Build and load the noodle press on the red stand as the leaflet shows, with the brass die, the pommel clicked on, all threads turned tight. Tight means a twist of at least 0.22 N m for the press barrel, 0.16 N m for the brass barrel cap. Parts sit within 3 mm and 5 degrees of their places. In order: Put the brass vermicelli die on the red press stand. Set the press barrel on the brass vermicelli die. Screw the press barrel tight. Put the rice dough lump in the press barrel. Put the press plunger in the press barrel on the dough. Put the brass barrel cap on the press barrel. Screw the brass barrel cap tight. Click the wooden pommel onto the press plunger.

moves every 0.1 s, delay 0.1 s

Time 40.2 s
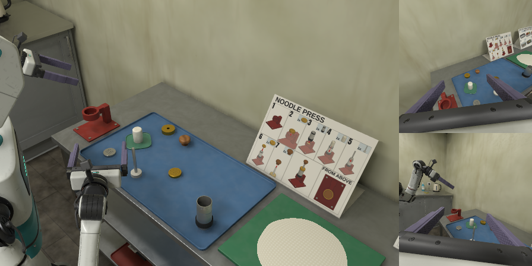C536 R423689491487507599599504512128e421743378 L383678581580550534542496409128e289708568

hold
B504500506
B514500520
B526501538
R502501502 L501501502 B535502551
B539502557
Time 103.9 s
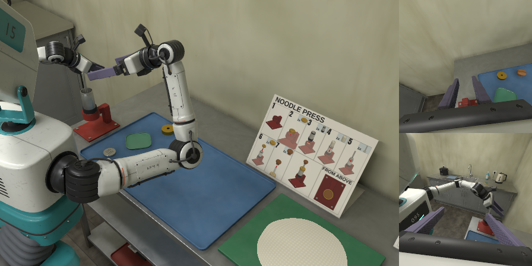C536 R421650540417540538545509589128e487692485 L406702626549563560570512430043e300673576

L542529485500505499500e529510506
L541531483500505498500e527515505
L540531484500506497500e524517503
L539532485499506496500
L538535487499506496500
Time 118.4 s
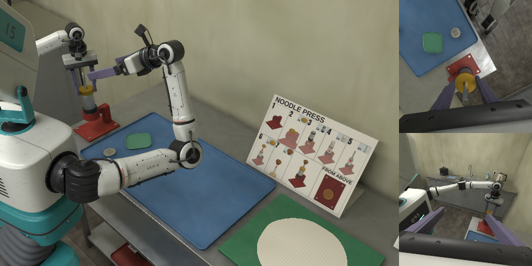C536 R421650540417540538545509589128e487692485 L379720619500600500402500480059e318671578

L500501500500551500512
L500501500500532500500
L500501500500511500500
hold
hold
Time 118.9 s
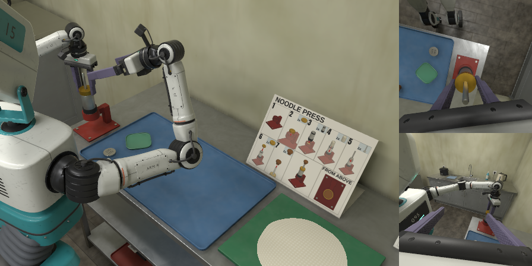C536 R421650540417540538545509589128e487692485 L378720619500600500408500538071e318671578

hold
L500499500500496500500
L500499500500477500500
L500500500500456500500
L500500500500447500500
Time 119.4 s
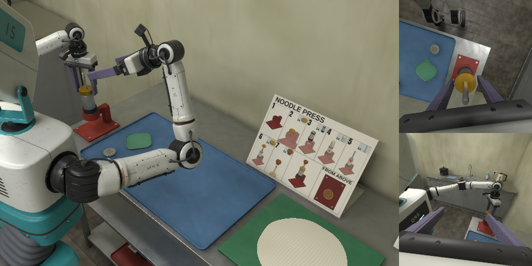C536 R421650540417540538545509589128e487692485 L378720619500600500401500514071e318671578

L500500500500446500500e500496500
L500500500500445500500
L500500501500445500500
L500500500500445500500
L500500500500445500500
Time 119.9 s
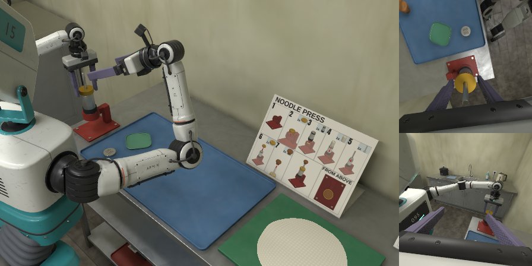C536 R421650540417540538545509589128e487692485 L378720619500600500438500422071e318670578

L500499500500445500500
L500500500500445500500
L500500500501446500500
L500500500501446500500
L500500500500445500500
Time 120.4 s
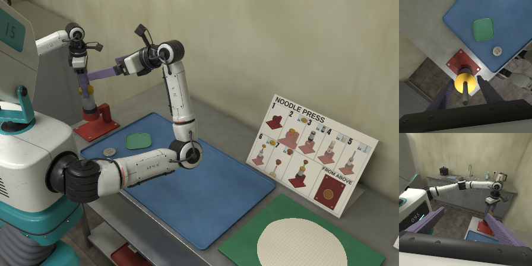C536 R421650540417540538545509589128e487692485 L378720619500600500536500407071e318670578

L500500500500445500500
L500500500500445500500
L500500500500445500500
L500500500500445500500
L500500500500446500500
